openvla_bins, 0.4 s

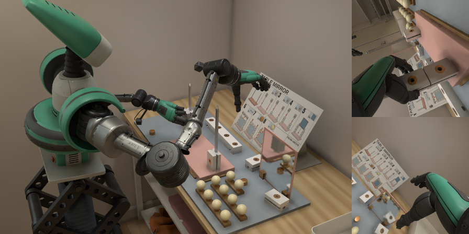R 242 -64 1347, 33 74 58, 66 -62 42, 96, tips 15 -12 123, 21 106 124, 4 106 125, -13 107 122, -28 104 102. L 46 5 1764, 84 13 53, -42 -45 79, 42, tips 15 -17 124, 24 -75 125, 6 -74 125, -10 -42 56, -22 -42 51. Base. Camera 1026, -2 -87 -49

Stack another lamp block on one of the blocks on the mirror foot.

128 128 128 128 128 128 255 128 128 128 128 128 128 128 128 128 128 128 128 128 128 128 128 129 128 128 128 129 116 126 147 131 129 118 130 128 118 130 128 128 128 128 128 128 128 128 128
